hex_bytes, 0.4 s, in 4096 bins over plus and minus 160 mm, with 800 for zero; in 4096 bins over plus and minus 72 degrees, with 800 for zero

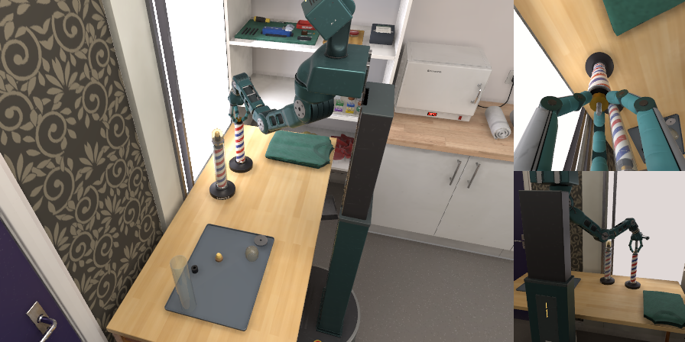R -100 966 1579, 0 100 0, 32 0 -95, 27, tips 0 -22 152, 18 11 152, -19 11 153. Base. Camera 1271, -1 64 77, 100 1 0

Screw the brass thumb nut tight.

8007FA7FD80180DCC3EF780084D7E57A47CA7CF8637C87D7800800800
